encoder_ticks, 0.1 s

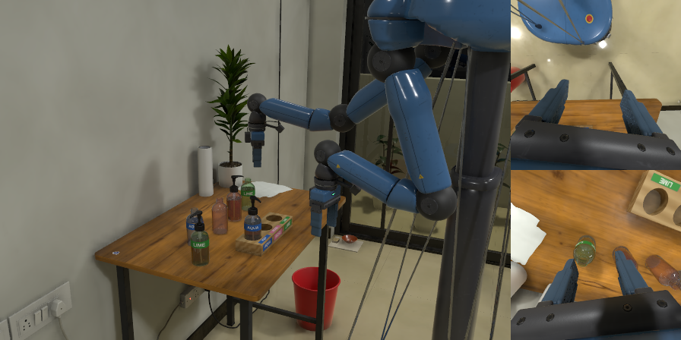R joints -10 43 59 0 -102 -25, 664 -112 958, 0 0 -100, -58 81 0, 56. L joints -7 -30 138 0 -109 1, 243 196 902, 0 0 -100, 10 99 0, 78. Torso joints 727. Base. Camera -301 1461 1500, 50 -81 -30, -85 -53 1
1933,2538,2718,2047,889,1759,56,1971,1710,3624,2047,808,2059,78,727,0,0,2048

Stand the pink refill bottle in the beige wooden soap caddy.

1932,2537,2719,2046,889,1760,56,1972,1709,3624,2047,808,2058,78,727,11,-28,2118
